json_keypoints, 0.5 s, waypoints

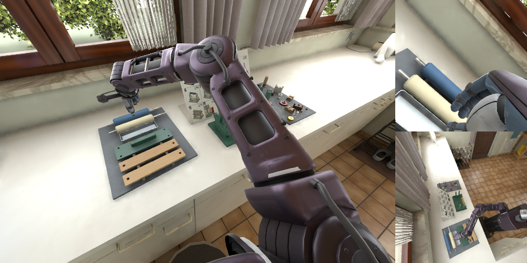R 650 -19 157, 0 0 -100, 100 9 0, 13, tips 13 26 105, 20 52 105, 5 52 106, -8 34 56, -18 33 50. Base. Head -28 46. Camera 123 -39 513, 61 -32 -72, -47 -88 0
{"arm": {"points": [650.1, -19.1, 276.7, 633.7, -20.5, 156.7, 666.1, -17.6, 156.7], "thumb": [12.8, 26.5, 104.6], "index": [19.7, 51.6, 105.1], "middle": [5.2, 51.7, 105.5], "ring": [-8.4, 33.5, 55.7], "little": [-17.7, 32.5, 49.9]}, "base": [0.0, 0.0, 0.000], "head": [-0.487, 0.803]}

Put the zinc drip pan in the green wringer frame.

{"arm": {"points": [648.4, -17.4, 158.9, 632.0, -18.5, 39.0, 664.2, -15.9, 38.9], "thumb": [12.7, 26.5, 104.8], "index": [19.7, 51.1, 105.7], "middle": [5.2, 51.8, 105.6], "ring": [-8.6, 33.8, 55.9], "little": [-17.5, 32.5, 49.8]}, "base": [-0.1, -0.3, 0.000]}
